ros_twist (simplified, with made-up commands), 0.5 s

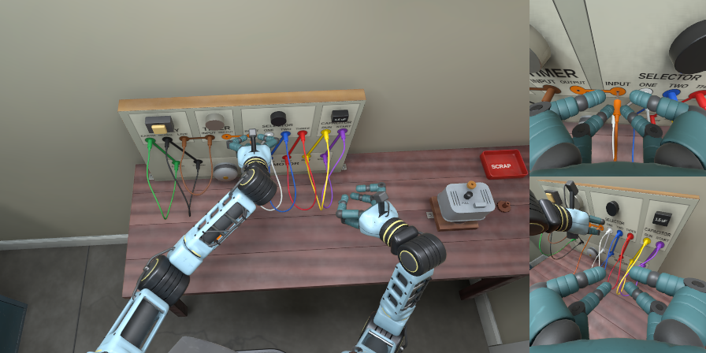R 469 -292 1139, 79 45 -42, 49 -87 0, 25, tips 19 -21 109, 19 21 110, -19 17 131, -19 -17 131. L 674 -75 1072, 86 3 -50, 3 -100 0, 25, tips 19 20 109, 19 -21 109, -19 -12 133, -19 11 132. Base. Camera 86 -75 1996, 46 -3 -89, -6 -100 0

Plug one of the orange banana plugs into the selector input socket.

right_twist: {linear: {x: 0.000, y: 0.000, z: 0.000}, angular: {x: 0.00, y: 0.00, z: 0.00}}
right_gripper: {position: 0.025}
right_thumb: {thumb_x: 0.000, thumb_y: 0.000, thumb_z: 0.000}
right_index: {index_x: 0.000, index_y: 0.000, index_z: 0.000}
right_middle: {middle_x: 0.000, middle_y: 0.000, middle_z: 0.000}
right_ring: {ring_x: 0.000, ring_y: 0.000, ring_z: 0.000}
left_twist: {linear: {x: 0.022, y: -0.001, z: 0.000}, angular: {x: 0.00, y: 0.00, z: 0.00}}
left_gripper: {position: 0.025}
left_thumb: {thumb_x: 0.000, thumb_y: 0.000, thumb_z: 0.000}
left_index: {index_x: 0.000, index_y: 0.000, index_z: 0.000}
left_middle: {middle_x: 0.000, middle_y: 0.000, middle_z: 0.000}
left_ring: {ring_x: 0.000, ring_y: 0.000, ring_z: 0.000}
cmd_vel: {linear: {x: 0.000, y: 0.000}, angular: {z: 0.000}}
